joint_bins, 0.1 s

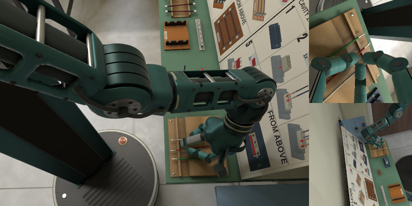R joints -56 28 47 -26 -91 -124, 278 249 821, -46 -42 -78, -89 21 40, 9, tips 0 -13 153, 11 6 152, -11 6 153. Torso joints 787. Base. Camera 362 77 1409, -36 30 -88, 71 70 -5

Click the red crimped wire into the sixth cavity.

128 128 125 129 131 131 15 128 128 128 128 128 128 128 128 128 128 128 128 128
